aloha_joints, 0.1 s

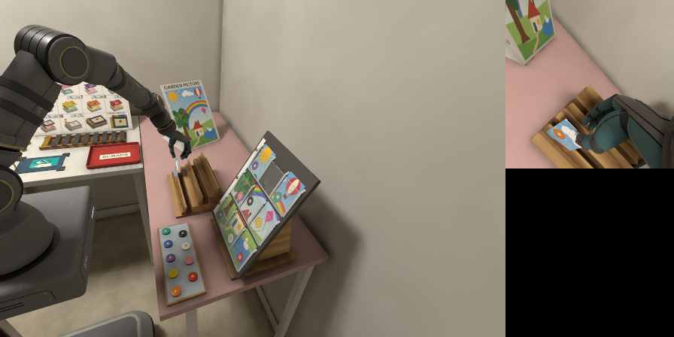R joints -41 40 9 90 -42 39 78, 434 349 122, -18 0 -98, 98 0 -18, 17, tips 13 25 104, 18 54 105, 3 54 105. Torso joints 580. Base. Camera 333 -450 611, 39 73 -56, 91 -40 11
[-0.715, 0.702, 0.157, 1.575, -0.741, 0.676, 1.368, 0.20, 0.013, 0.025, 0.104, 0.018, 0.054, 0.105, 0.003, 0.054, 0.105, 0.580, 0.000, 0.000, 0.000]

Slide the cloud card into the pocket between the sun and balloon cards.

[-0.720, 0.706, 0.154, 1.575, -0.745, 0.670, 1.376, 0.20, 0.013, 0.024, 0.104, 0.018, 0.054, 0.105, 0.004, 0.054, 0.105, 0.580, 0.000, 0.000, 0.000]
